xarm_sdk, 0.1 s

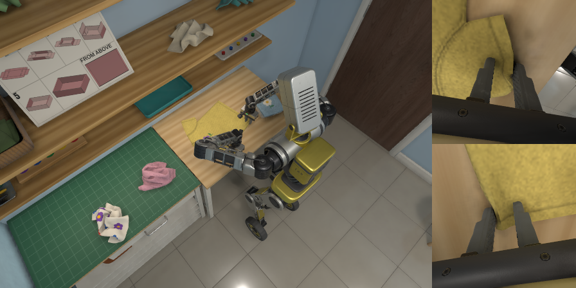R 455 -119 774, 0 0 -100, 98 19 0, 25. L 336 114 774, 0 0 -100, -98 -19 0, 25. Base. Camera -242 702 2303, 40 -31 -86, -64 -77 -3
right.set_servo_cartesian([455.3, -118.9, 774.3, 179.8, 0.1, 101.1])
right.set_gripper_position(189)
left.set_servo_cartesian([336.0, 114.2, 774.3, -179.8, -0.1, -79.2])
left.set_gripper_position(190)
base.move(0.0, 0.0, 0.0)

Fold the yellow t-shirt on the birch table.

right.set_servo_cartesian([455.4, -119.0, 773.4, 179.9, 0.1, 101.1])
right.set_gripper_position(112)
left.set_servo_cartesian([336.1, 114.1, 773.3, -180.2, 0.2, -79.2])
left.set_gripper_position(112)
